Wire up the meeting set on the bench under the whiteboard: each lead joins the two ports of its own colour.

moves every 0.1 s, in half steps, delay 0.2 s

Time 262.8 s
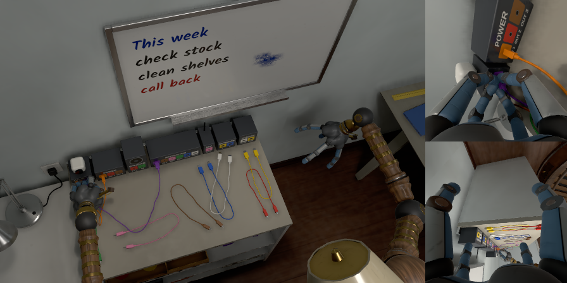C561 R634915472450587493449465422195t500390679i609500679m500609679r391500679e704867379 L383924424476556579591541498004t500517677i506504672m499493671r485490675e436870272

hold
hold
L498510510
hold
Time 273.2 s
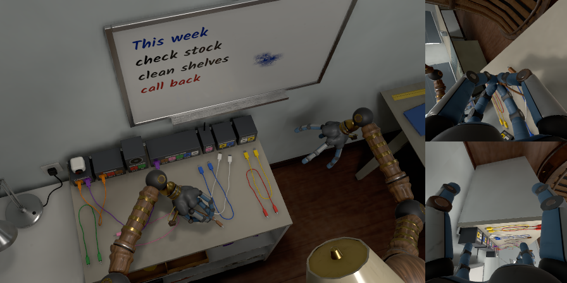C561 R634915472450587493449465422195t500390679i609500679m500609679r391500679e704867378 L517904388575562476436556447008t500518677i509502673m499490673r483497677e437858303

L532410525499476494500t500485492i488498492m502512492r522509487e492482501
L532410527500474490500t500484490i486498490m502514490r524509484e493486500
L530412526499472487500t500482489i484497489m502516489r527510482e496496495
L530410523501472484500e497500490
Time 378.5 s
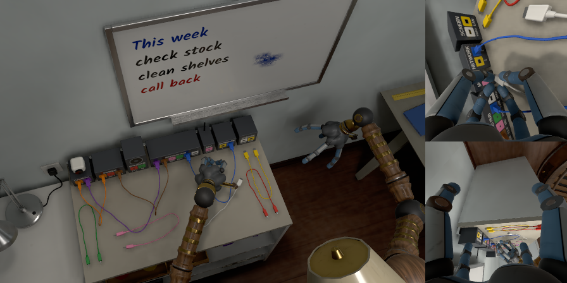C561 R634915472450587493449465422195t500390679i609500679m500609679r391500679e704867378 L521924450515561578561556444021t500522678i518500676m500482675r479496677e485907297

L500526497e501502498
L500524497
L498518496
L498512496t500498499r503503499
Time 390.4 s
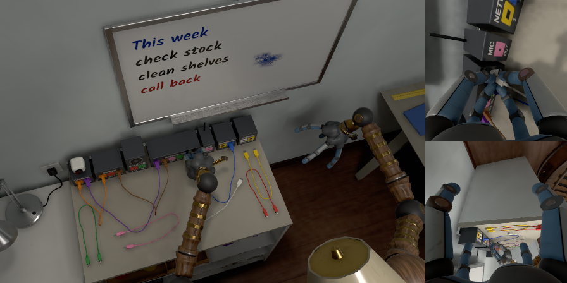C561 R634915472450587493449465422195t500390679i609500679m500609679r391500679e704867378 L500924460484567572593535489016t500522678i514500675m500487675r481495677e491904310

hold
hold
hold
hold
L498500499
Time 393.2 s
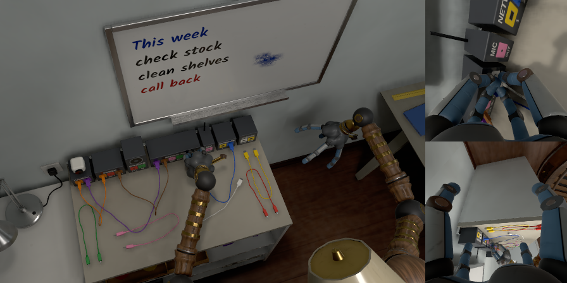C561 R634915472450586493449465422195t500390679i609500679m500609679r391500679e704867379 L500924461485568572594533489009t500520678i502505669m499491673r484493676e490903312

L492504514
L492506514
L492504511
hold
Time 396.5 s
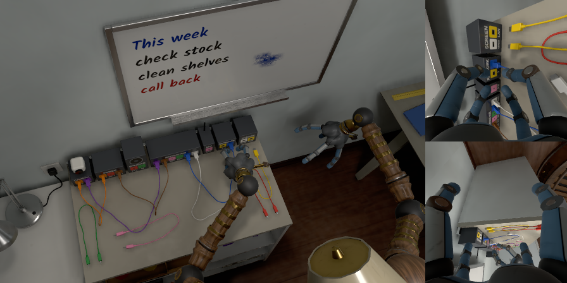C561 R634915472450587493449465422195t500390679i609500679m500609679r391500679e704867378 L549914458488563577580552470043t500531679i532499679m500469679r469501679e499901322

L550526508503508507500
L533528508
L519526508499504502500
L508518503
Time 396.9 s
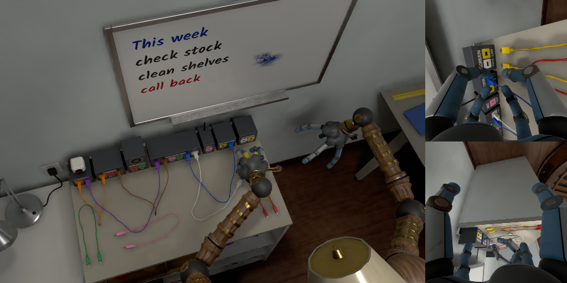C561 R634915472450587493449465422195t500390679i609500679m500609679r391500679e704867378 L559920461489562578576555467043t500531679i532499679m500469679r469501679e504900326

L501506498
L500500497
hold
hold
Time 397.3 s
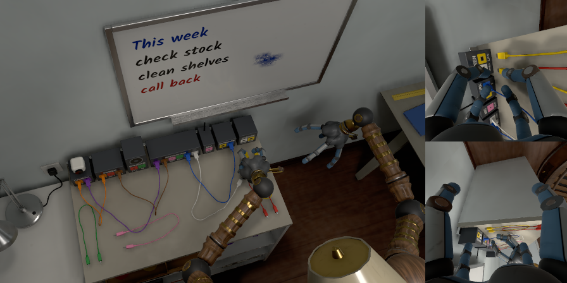C561 R634915472450587493449465422195t500390679i609500679m500609679r391500679e704867378 L561922461490562578576556466043t500531679i532500679m500469679r469501679e505900326

L496512517503502500500
L493526534503504500500
L493528534501506498500
L497526525e497488518
L498522513e499492512
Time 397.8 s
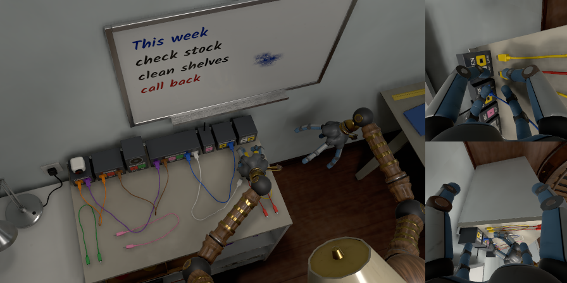C561 R634915472450587493449465422195t500390679i609500679m500609679r391500679e704867378 L560927467492562578575556464043t500531679i532500679m500469679r469501679e505899328

L498516503e502496504
hold
L498504496t500497500i497500500m500503500r502500500
Lt500492500i492500500m500508500r507500501
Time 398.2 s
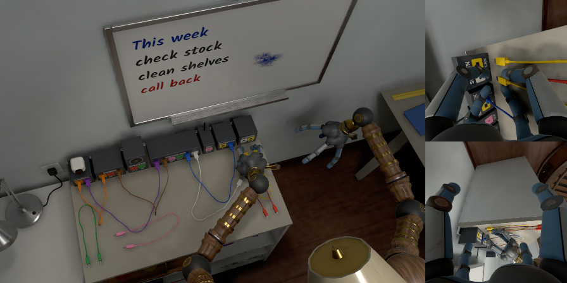C561 R634915472450587494449465422195t500390679i609500679m500609679r391500679e704867378 L560931469493561579575556464042t500530679i532500679m500469679r470499678e505898329

L498506499t500495500i489501500m500511500r509501501
Lt500495500i495501500m500505500r504501500
L500502497t500501500i495500500m500505500r499502500
Lt500497498i496500497m500504497r506502496
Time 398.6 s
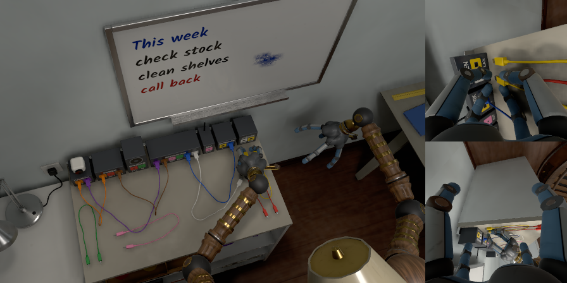C561 R634915472450587493449465422195t500390679i609500679m500609679r391500679e704867378 L560932469493561579575555464026t500523679i523500679m500477679r476498679e505898329

Lt500494496i490500494m500509494r512503494
Lt500490495i488500492m500512492r515503492
Lt500493497i493500496m500507496r511504495
Lt500497499i502500501m500498501r504506498
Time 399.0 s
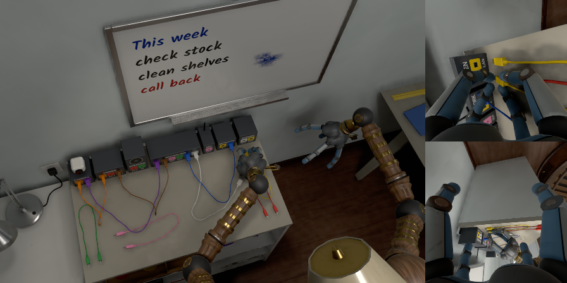C561 R634915472450587493449465422195t500390679i609500679m500609679r391500679e704867378 L560932469493561579575555464014t500521677i513500673m500487673r480495677e505898329

Li506500504m500494504r502508500
L500492497
L500486497
L498478499i501500500r505506498
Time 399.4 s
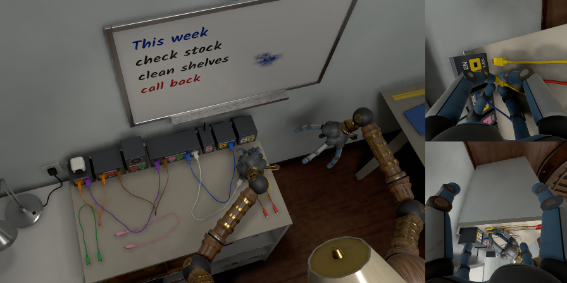C561 R634915472450587493449465422195t500390679i609500679m500609679r391500679e704867378 L560931469493561579575555464020t500522678i518500676m500483676r478497679e505898329

L497474498
L498472496
L500474497
L500482497
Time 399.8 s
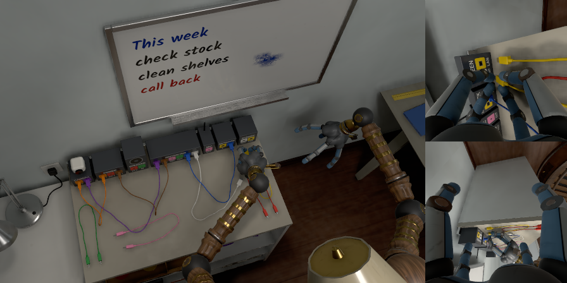C561 R634915472450587493449465422195t500390679i609500679m500609679r391500679e704867378 L559927469493561579575555464021t500522678i518500676m500482676r478497679e504898329

L498492499
L498496499
hold
hold
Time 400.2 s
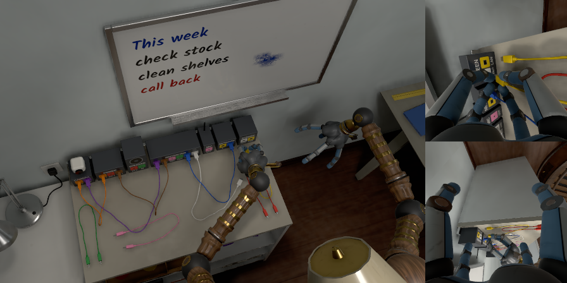C561 R634915472450587493449465422195t500390679i609500679m500609679r391500679e704867378 L560924469493561579575555464021t500522678i518500676m500482676r478497679e504897330

L482486487502498501500t500495498i499500500m500501499r506506497
L464476478503494500500e483508483
L447480471504490498500r507506496e481514472
L437490468504488498500t500494497i497500498m500503498r509506495e486522461
L437498468504488498500t500493497i496500498m500504498r510506495e491524457
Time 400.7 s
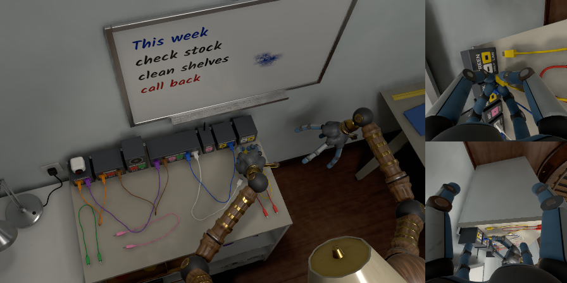C561 R634915472450586493449464422195t500390679i609500679m500609679r391500679e704867378 L552921465489560579577556468020t500522678i517500676m500483675r478497679e501900325

L441504473504488498500t500492496i494500497m500505497r511507494e493520461
L454510485504490498500t500491495i494500497m500505497r513507493e496514475
L469510495503494500500t500492496i498500498m500502499r511507494
L480508498502496501500t500495498i505500502m500496503r505507498
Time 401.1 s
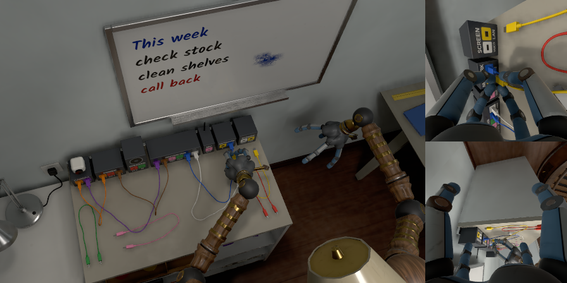C561 R634915472450586493449465422195t500390679i609500679m500609679r391500679e704867378 L540922460484558580580555476014t500522678i512500673m500488673r479497678e499905316

L487504498
L494502498500498500500
L497500498
hold
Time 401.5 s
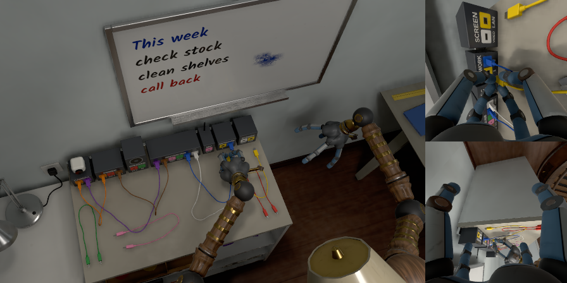C561 R634915472450587493449465422195t500390679i609500679m500609679r391500679e704867378 L537924460482557580580555478018t500522678i516501675m499484675r478497679e499905315

hold
L494498513501502498500
L488498528501504498500
L484498533501504498500t500494497i499499500m501501499r507506496
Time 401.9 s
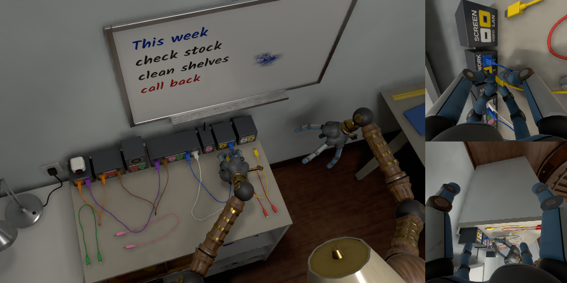C561 R634915472450587493449465422195t500390679i609500679m500609679r391500679e704867378 L536924463483557580581555478019t500522678i517501675m499484675r478497679e499905315

L488500528501504498500
L492498519501502498500t500495497m500499500r506506497
L496496509
L498498503
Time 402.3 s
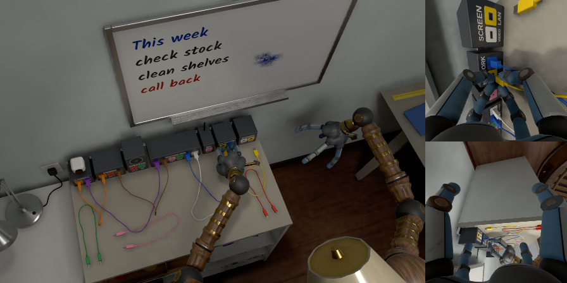C561 R634915472450587493449465422195t500390679i609500679m500609679r391500679e704867378 L534924469485557581581554476018t500522678i516500675m500484675r478497678e498902320

L497498500i501500500
hold
hold
hold
L500498497499500502500
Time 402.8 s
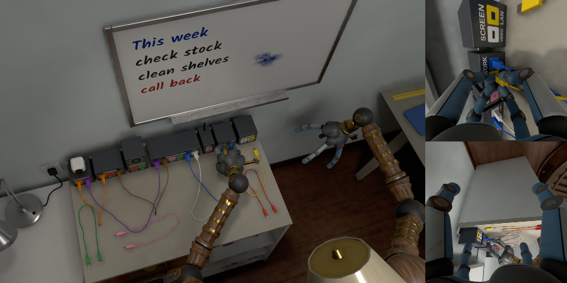C561 R634915472450587493449465422195t500390679i609500679m500609679r391500679e704867378 L533924469485557581581554476019t500522678i517500675m500483675r478497678e497902320

L500498500498498503500
L499496502e497486518
L498496503
L495498504
L496500502
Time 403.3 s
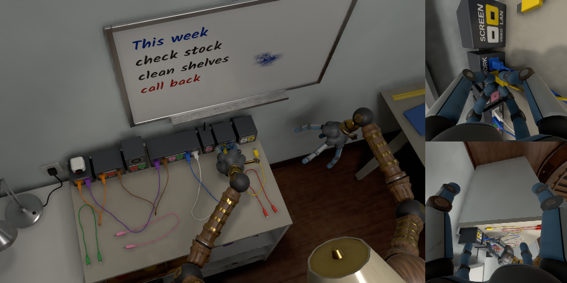C561 R634915472450586493449465422195t500390679i609500679m500609679r391500679e704867378 L533923470484558580580555476019t500522678i517500675m500483675r478497678e497900322

L498498503
L498498503
L498498503i499500500m500501500r507506497
L497498505t500493497i497500499m500503499r509506496
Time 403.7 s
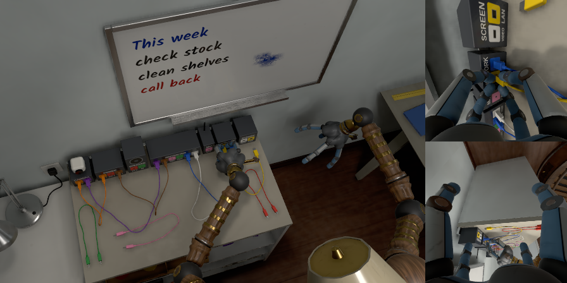C561 R634915472450587493449465422195t500390679i609500679m500609679r391500679e704867378 L533924471484558580580555476019t500522678i517500675m500483675r478498678e497899323

Li495500498m500505498r511507495
Lt501491496i494500497m500505497r512507494
Lt501491495i494500496m500506496r514507492
Lt501490494i495500496m500506496r516508491
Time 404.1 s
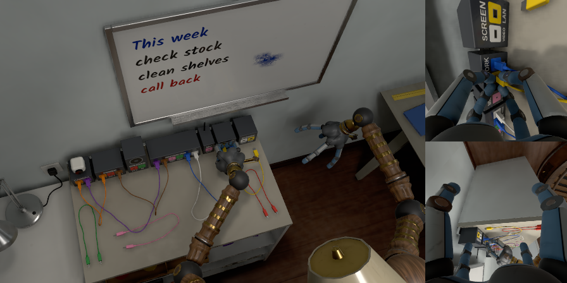C561 R634915472450587493449465422195t500390679i609500679m500609679r391500679e704867378 L533924472484558580580555476015t500522678i513500673m500487674r478497678e497899324

L497498500500500500500i496500498
Lt501491495m501503498
Lt501489494i494499497m502505497r518509490
Lt501483490i487499491m502513491r527509483
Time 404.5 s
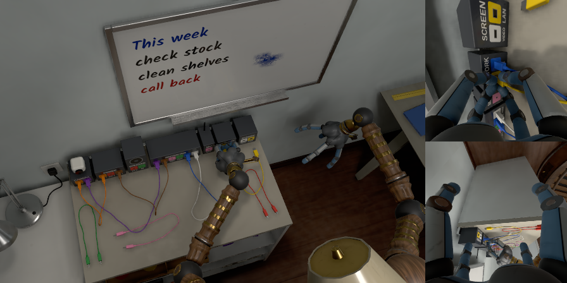C561 R634915472450587493449465422195t500390679i609500679m500609679r391500679e704867378 L533924472484558580580555476011t500521677i510501672m498490671r479497678e497899324

L499500502t501482489i486498490m502514490r528509482
hold
L497498505t501483490i489496493m504510493
L497498508
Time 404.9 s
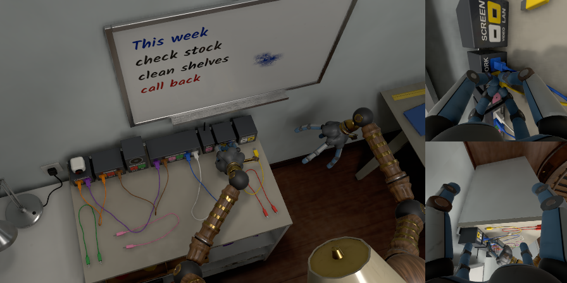C561 R634915472450587493449465422195t500390679i609500679m500609679r391500679e704867378 L533924472484558579580555476005t500519676i506504669m496494669r480495677e497899324

L496498509
L495498511
L495498511
L494498513
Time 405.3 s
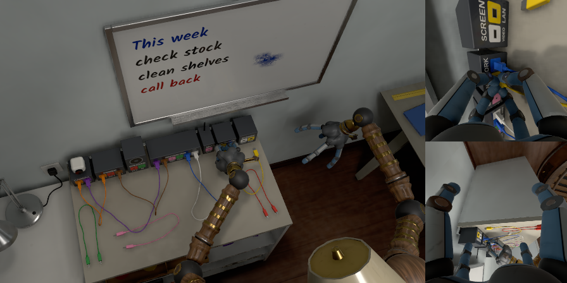C561 R634915472450587493449465422195t500390679i609500679m500609679r391500679e704867378 L533924472484559579580555476005t500519676i506504669m496494669r480495677e497898325

L494498513t500484491r527512483
hold
hold
hold
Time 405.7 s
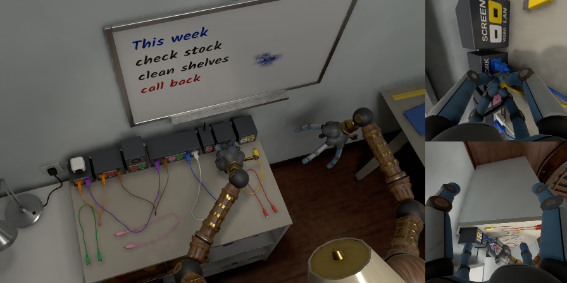C561 R634915472450586493449465422195t500390679i609500679m500609679r391500679e704867378 L533924473484559579580555476005t500519676i506504669m496494669r480495677e497898325

hold
hold
L498498503t500487493i494496496m504506497r523513486
L500498497t500491495i496497498m503503498r517505491
Lt500497498i499499499m501501499r506504497
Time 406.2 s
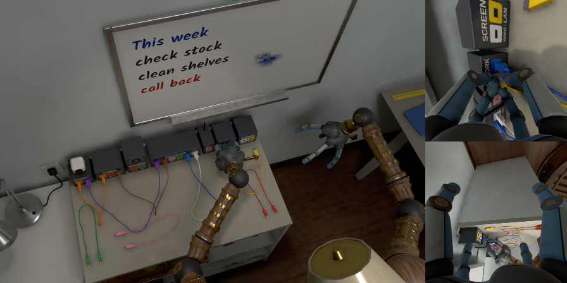C561 R634915472450587493449465422195t500390679i609500679m500609679r391500679e704867378 L533924473484559579580555476005t500519676i506504669m496494669r480495677e497898325

Lt500501500i500500499m500500499r500501500
L500494497i501500500m500499500r499501500
L501492496t500502500i502500500m500499500r499501500
L500488493t500502499i502500500m501498500r499501499
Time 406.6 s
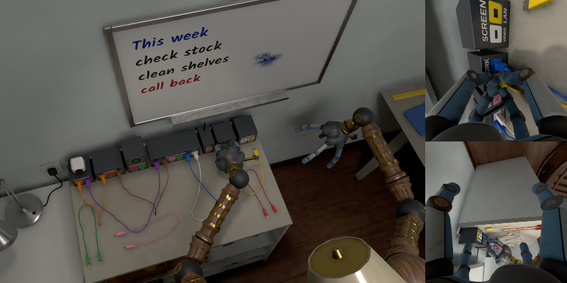C561 R634915472450587493449465422195t500390679i609500679m500609679r391500679e704867378 L533924473484558580580555476009t500521677i508505670m495492669r477494678e497899325

L501482491t500503499i503500500m501497500r498501499
L503474485t500503500r498501499e492494504
L505466482t500503501i506499502m501494502r497501500
L517466480t500504502i513497506m502487506r495503501
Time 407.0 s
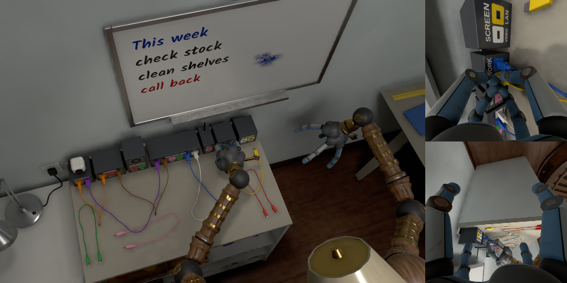C561 R634915472450587493449465422195t500390679i609500679m500609679r391500679e704867378 L534921471484558580580555476014t500524676i510505670m496490669r476495677e496899324

L531470480500502500500t500505502i515497507m503485507
L548476480499504502500i514497506m503486506r496503501
L561484482497504500500t500503501i509498504m502491504r497502501
L575490484497506500500i506499503m501494503e521490527
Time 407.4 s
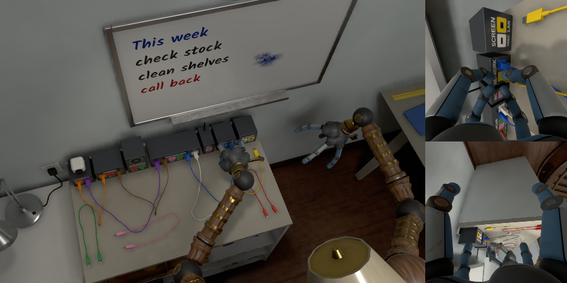C561 R634915472450587493449465422195t500390679i609500679m500609679r391500679e704867378 L540914467485558580579555474034t500529678i524502676m499476676r471498678e498899325

L584498485496506502500r499501501e523488530
L584506485498506503500e531490529
L578514489498506503500e532490525
L568518494497506500500
